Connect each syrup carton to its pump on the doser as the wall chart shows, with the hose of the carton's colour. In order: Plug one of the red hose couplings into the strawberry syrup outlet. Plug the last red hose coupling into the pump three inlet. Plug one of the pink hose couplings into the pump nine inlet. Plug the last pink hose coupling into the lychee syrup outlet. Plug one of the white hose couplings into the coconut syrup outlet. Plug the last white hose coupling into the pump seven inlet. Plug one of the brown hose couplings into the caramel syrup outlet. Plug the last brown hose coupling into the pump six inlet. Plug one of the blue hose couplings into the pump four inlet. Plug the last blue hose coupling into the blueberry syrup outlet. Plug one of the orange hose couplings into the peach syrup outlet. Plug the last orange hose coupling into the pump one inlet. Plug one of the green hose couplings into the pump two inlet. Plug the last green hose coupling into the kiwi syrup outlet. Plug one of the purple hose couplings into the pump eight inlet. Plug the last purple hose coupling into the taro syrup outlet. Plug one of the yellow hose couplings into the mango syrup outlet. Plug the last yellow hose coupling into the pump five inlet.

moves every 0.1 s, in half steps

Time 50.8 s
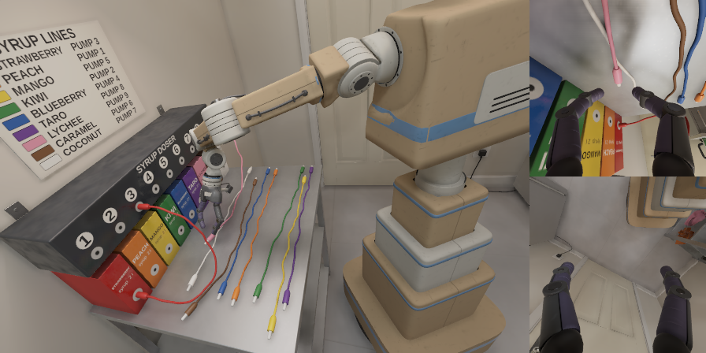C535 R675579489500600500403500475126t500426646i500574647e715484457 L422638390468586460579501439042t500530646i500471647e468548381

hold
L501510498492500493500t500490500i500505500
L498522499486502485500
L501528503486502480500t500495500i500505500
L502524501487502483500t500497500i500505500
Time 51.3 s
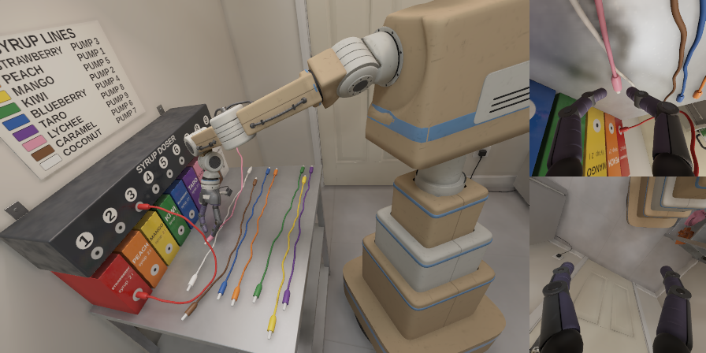C535 R675579489500600500403500475126t500426646i500574647e715484457 L422643390478586453578487439028t500521646i500476647e469556389

L502518501489502488500t500499500i500502500
L500512500492502493500t500492498i500510497
L492504506495500496500t500499500i500502500
L485498512498500499500t500494498i500510497
L476496519501502503500t500503501i500498501
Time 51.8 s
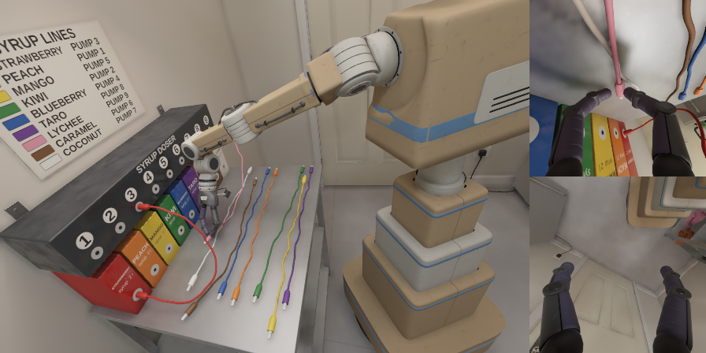C535 R675579489500600500403500475126t500426646i500574647e715484457 L419645392482584449576479439014t500516645i500485645e473561404

L474496519501502504500i500498501e513498547
L486496510506500508500e497502484
L501502496510498514500e482504426
L510504491511500517500
L512502491512500515500
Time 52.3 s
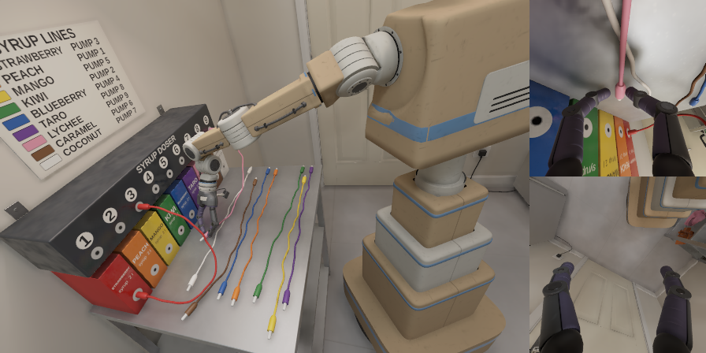C535 R675579489500600500403500475126t500426646i500574647e715484457 L416646394475585454577489438021t500519646i500481646e471561398

L508498496510500508500
hold
hold
hold
L501500496504500506500t500495500i500505500
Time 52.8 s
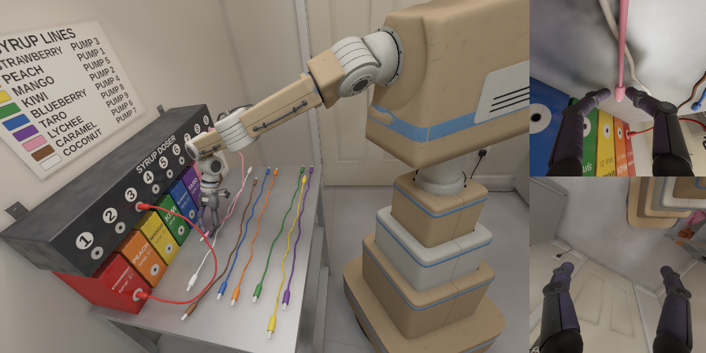C535 R675579489500600500403500475126t500426646i500574647e715484457 L417646394471586458578495437021t500519646i500482646e470559392

L504502495507500509500
Lt500495500
Lt500495500i500504500
Lt500497499i500505498
L502502501t500491496i500514494
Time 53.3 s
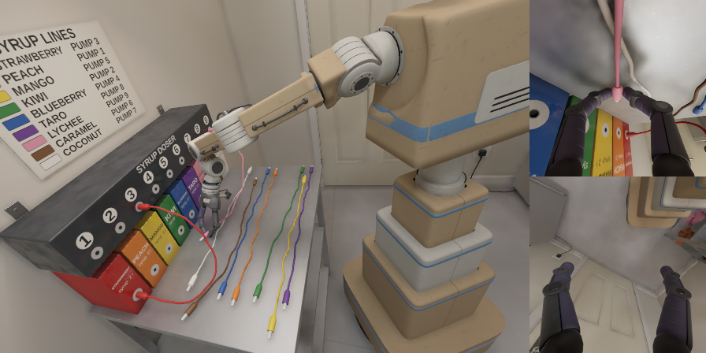C535 R675579489500600500403500475126t500426646i500574647e715484457 L417646393468586460578500437012t500514646i500486646e470558388

Lt500486493i500522490
Lt500484492i500522489
Lt500485493i500522489
L502498501
L502496501i500522490
L503492499
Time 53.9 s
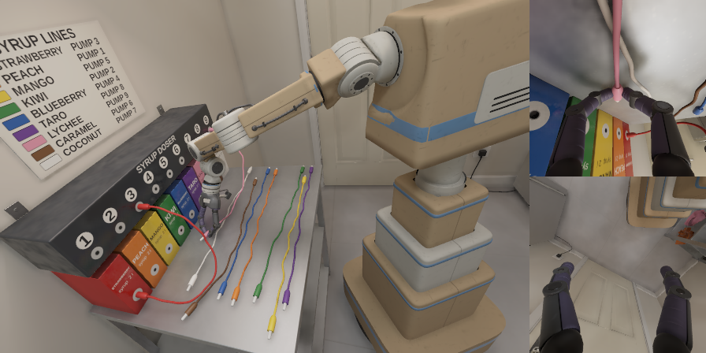C535 R675579489500600500403500475126t500426646i500574647e715484457 L417647393468586460578499437010t500513645i500487646e470558388

L503488499t500488495i500519492
L503484497t500492497i500512495
L503482499t500494498i500510497
L501486498
hold
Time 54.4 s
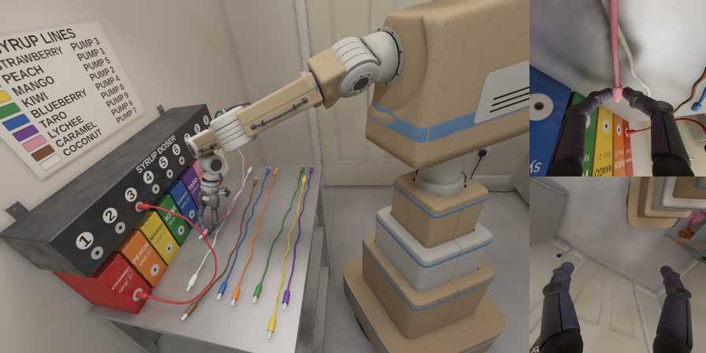C535 R675579489500600500403500475126t500426646i500574647e715484457 L417644394468586460578500437011t500514646i500486646e469556387

Li500510496
hold
L505496498t500492497i500513495
L505486498501502503500t500487494i500519491
L504472499503504503500t500486494i500521490
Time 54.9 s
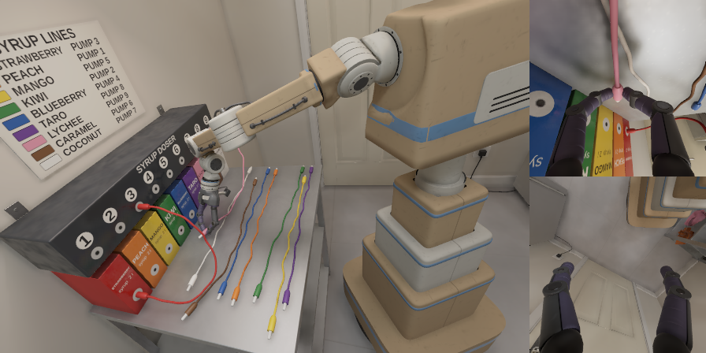C535 R675579489500600500403500475126t500426646i500574647e715484457 L417642393467586461577501436010t500513646i500487646e469555386

L508458503506512502500t500485493i500521490
L511448506508520501500
L512444513512528502500t500484493i500523489
L515446518514532503500t500481491i500528485
L518454521515534501500t500478489i500532482
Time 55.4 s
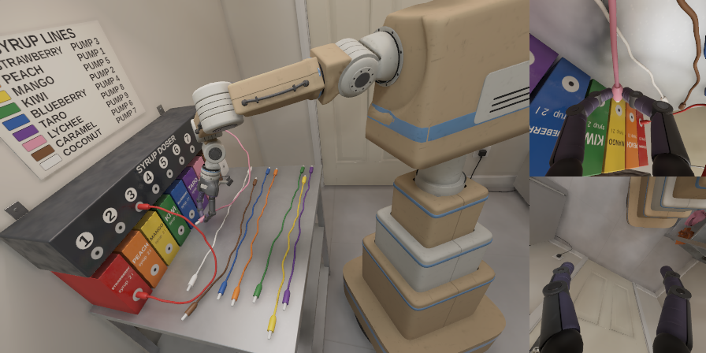C535 R675579489500600500403500475126t500426646i500574647e715484457 L419631397459588475563508423009t500513645i500487646e468538376

L519460524517536500500t500475486i500536478
L524464528518536498500t500473484i500539474
L527470531518536498500t500470482i500542470
L531474532519536500500
L533482533519536500500
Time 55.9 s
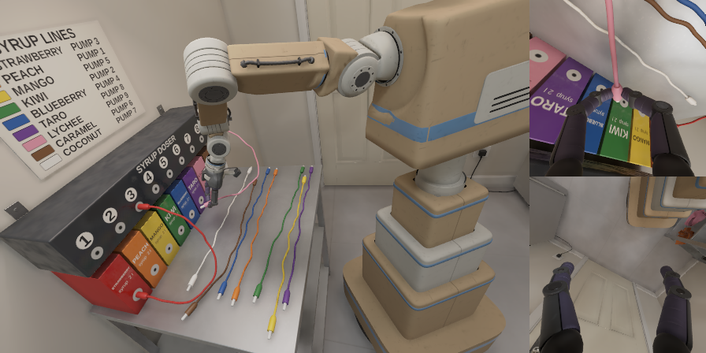C535 R675579489500600500403500475126t500426646i500574647e715484457 L426623406455589505533522408008t500512645i500487646e471519369

L533494526520536503500
L533510522520534505500
L532528535518534509500
L532546554517534512500
L523548574513534511500
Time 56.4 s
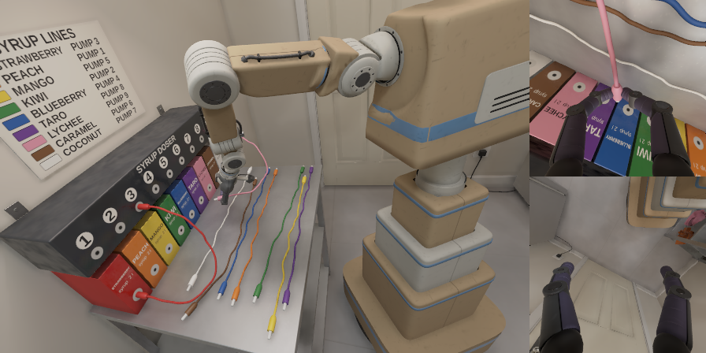C535 R675579489500600500403500475126t500426646i500574647e715484457 L434630418455583532502537407008t500512645i500487646e472520367

L510542586511536510500
L493532593511536510500
L476520587509532510500
L469510570506524506500
L468502548503516503500
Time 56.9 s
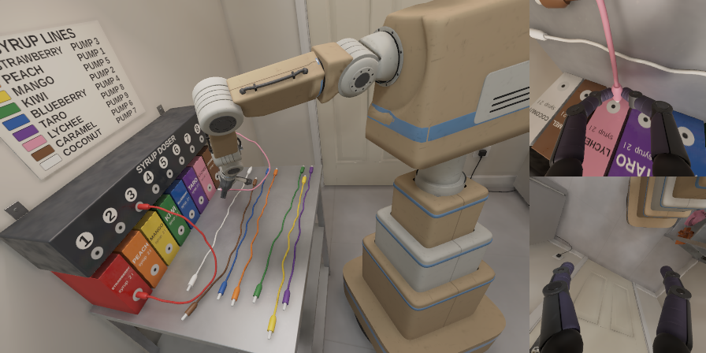C535 R675579489500600500403500475126t500426646i500574647e715484457 L430637438460578548476542412008t500512645i500487646e469536372

L475498529
L482496515502504501500t500473484i500540473
L492496506t500479489i500533481
L497496501t500484493i500525487
Lt500487495i500521490
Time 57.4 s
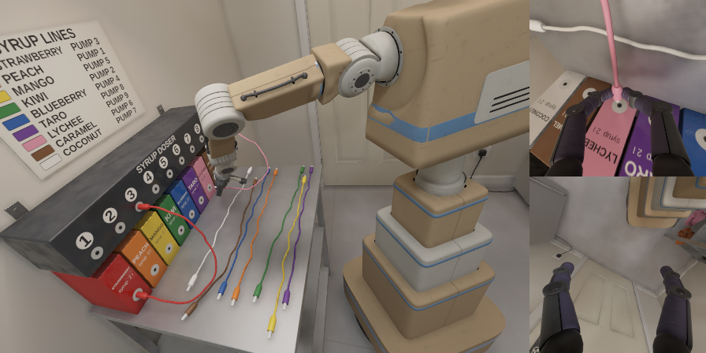C535 R675579489500600500403500475126t500426646i500574647e715484457 L425637443461577551472543414009t500513645i500487646e468540374

hold
Lt500486494
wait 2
L500496500500498500500
L492496504499492497500
L483496507498486495500
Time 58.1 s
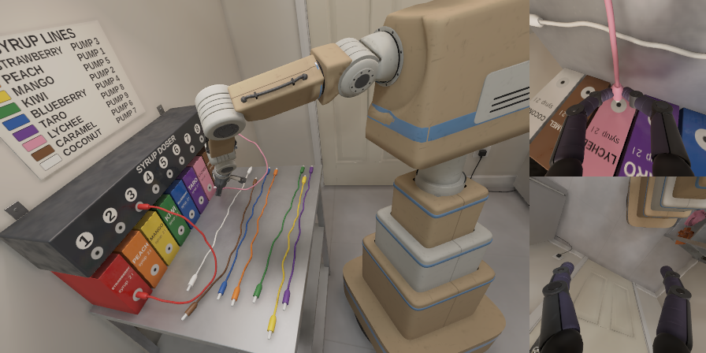C535 R675579489500600500403500475126t500426646i500574647e715484457 L424637443460578549476543413010t500513646i500487646e468540374

L480496508498490495500
L481498506
L481496506
L482496504
L484496503
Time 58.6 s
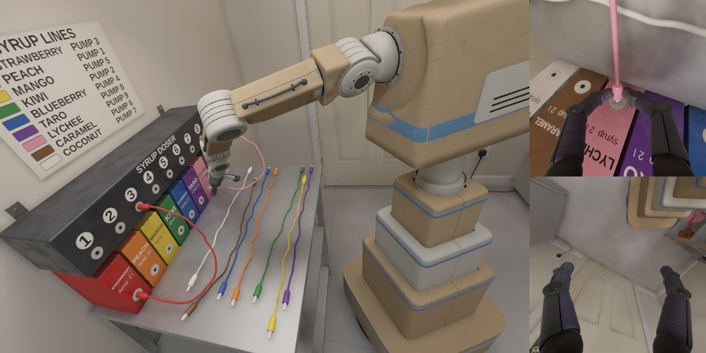C535 R675579489500600500403500475126t500426646i500574647e715484457 L419638445461579547480542412009t500513646i500487646e468544376

L486494504
L486494504t500482491i500525487
L486496504t500479489i500529484
L489496502t500476487i500533481
L487494502501498503500t500474485i500537477
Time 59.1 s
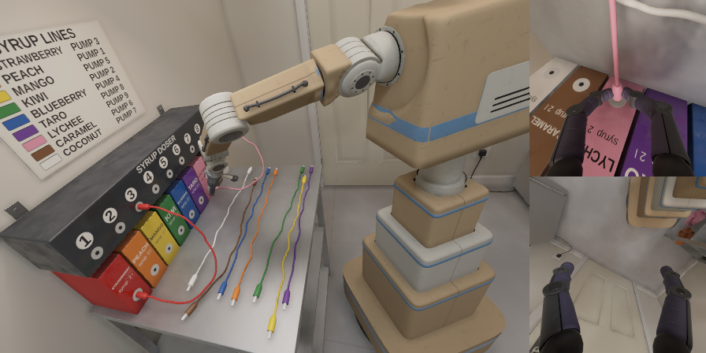C535 R676579489500600500403500475126t500426646i500574647e715484457 L417637446461579547480542412008t500513645i500488646e468545377

L482496504t500471483i500540473
L476496507t500470482i500541471
L472496507
L470496506
L470496506
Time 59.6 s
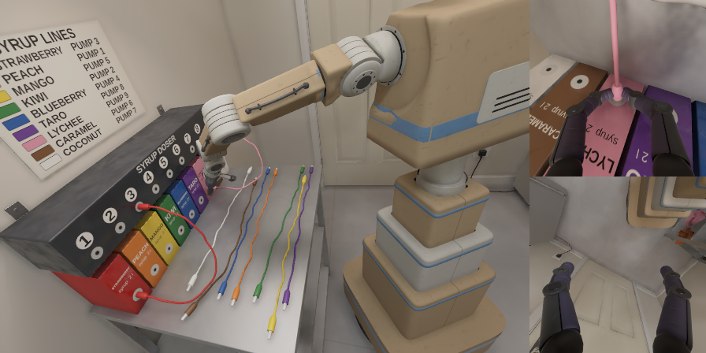C535 R676579489500600500403500475126t500426646i500574647e715484457 L415637446461580547480542412008t500512645i500488645e468547379

L479498505
L486498504
L494496500
L501496498
L507496498
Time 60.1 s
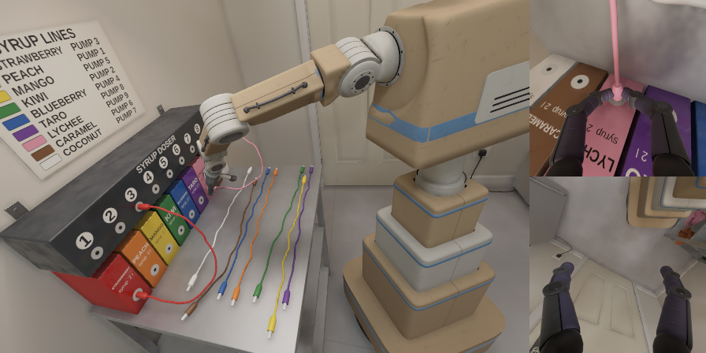C535 R675579489500600500403500475126t500426646i500574647e715484457 L415637446460579547480542412008t500512645i500488645e468546378

L507496498
hold
L505496498
Lt500473484i500537476
Lt500478488i500531482
Lt500492497i500512496
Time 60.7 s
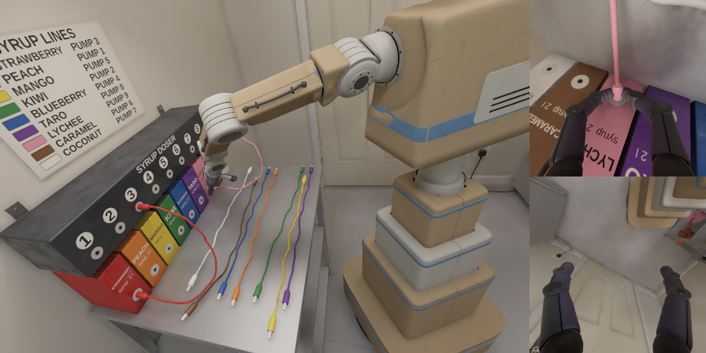C535 R675579489500600500403500475126t500426646i500574647e715484457 L415637446460579547480542412008t500512645i500488645e468545378

L508494496t500501500i500499500
L513488492500502500500t500503500i500497500
L521484488t500504499i500496499
L536482483499504502500t500515500i500485500
L552482478497508501500i500486501
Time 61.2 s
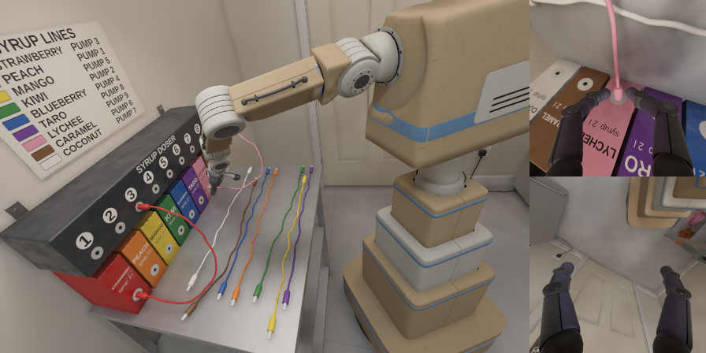C535 R675579489500600500403500475126t500426646i500574647e715484457 L421635443461579547477542412029t500524646i500478646e468541375

L570484476497510501500
L581488475499512502500
L585490477499514502500
L586494477499514502500
L586496477499514504500
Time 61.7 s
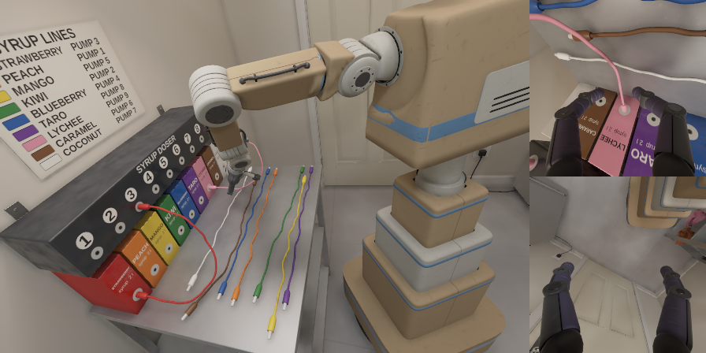C535 R675579489500600500403500475126t500426646i500574647e715484457 L442633438464579550467540414042t500530646i500472646e469531371

L587498476499514504500
L587498476499516504500
L586500477501516504500
L587500476501518504500
L585502475501520504500
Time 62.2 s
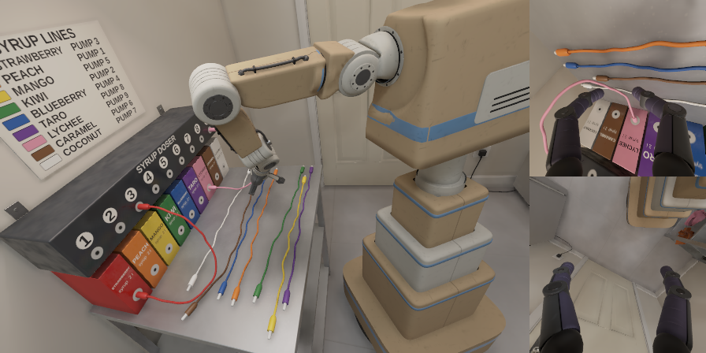C535 R675579489500600500403500475126t500426646i500574647e715484457 L465633432469578554453537420042t500530646i500472646e470529370

L588502474502522507500
L587502476503524510500
L585500481507528511500
L580500494508530513500
L577496523512530515500
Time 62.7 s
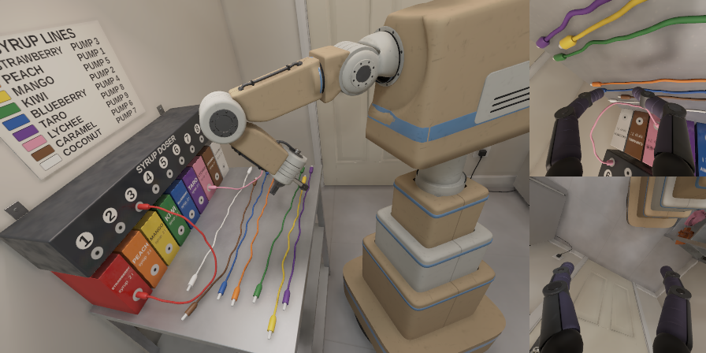C535 R675579489500600500403500475126t500426646i500574647e715484457 L487634429476573564432534435042t500530646i500472646e469541370

L577494553514530515500
L570494578514530514500
L559494591513528511500
L546494597511528510500
L536496597507532511500e498516535
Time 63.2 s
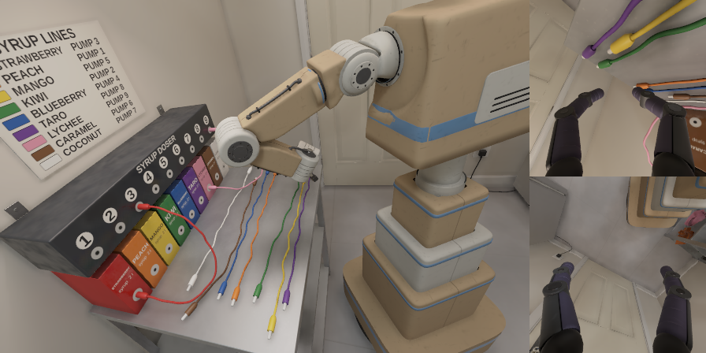C535 R675579489500600500403500475126t500426646i500574647e715484457 L503633452487564576414531459042t500530646i500472646e472559374

L514502579500534513500e489486530
L490508560495536513500e488468523
L460512541489534513500
L434514530484532516500
L410514526482528515500
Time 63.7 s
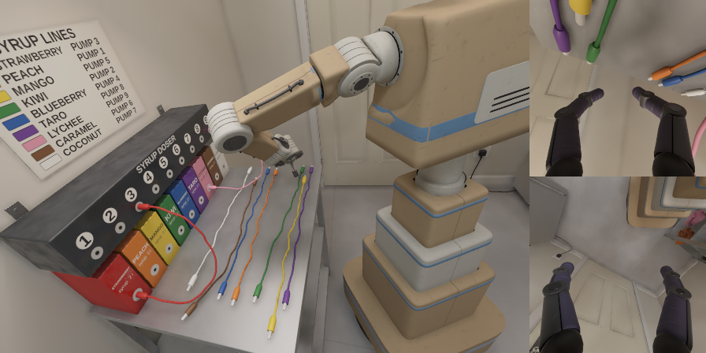C535 R675579489500600500403500475126t500426646i500574647e715484457 L497635466500567574403518483042t500530646i500471646e469552380

L398510525483524513500
L398506525485520514500
L405506522487516512500
L414506521488512511500
L416504521490512509500
